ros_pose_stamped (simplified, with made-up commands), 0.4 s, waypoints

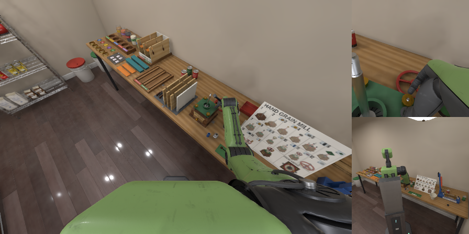R 641 -300 130, 24 24 -94, 70 -71 0, 16, tips 15 25 124, 16 68 126, 7 44 65, -10 42 58. Base. Head 0 58. Camera 119 0 803, 53 0 -85, 0 -100 0
pose: {position: {x: 0.6408, y: -0.2999, z: 0.1299}, orientation: {x: -0.912, y: -0.373, z: -0.159, w: 0.068}}
gripper: {position: 0.0164}
thumb: {thumb_x: 0.0149, thumb_y: 0.0249, thumb_z: 0.1242}
index: {index_x: 0.0159, index_y: 0.0685, index_z: 0.1255}
middle: {middle_x: 0.0067, middle_y: 0.0440, middle_z: 0.0651}
ring: {ring_x: -0.0099, ring_y: 0.0421, ring_z: 0.0581}
base: {forward: 0.0000, left: 0.0000, turn_left: 0.000}
head: {pan: 0.000, tilt: 1.011}

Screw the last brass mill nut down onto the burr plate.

pose: {position: {x: 0.6413, y: -0.2994, z: 0.1298}, orientation: {x: -0.908, y: -0.386, z: -0.148, w: 0.062}}
gripper: {position: 0.0182}
thumb: {thumb_x: 0.0149, thumb_y: 0.0244, thumb_z: 0.1242}
index: {index_x: 0.0149, index_y: 0.0695, index_z: 0.1256}
middle: {middle_x: 0.0057, middle_y: 0.0438, middle_z: 0.0738}
ring: {ring_x: -0.0099, ring_y: 0.0404, ring_z: 0.0650}
base: {forward: 0.0001, left: 0.0000, turn_left: 0.000}
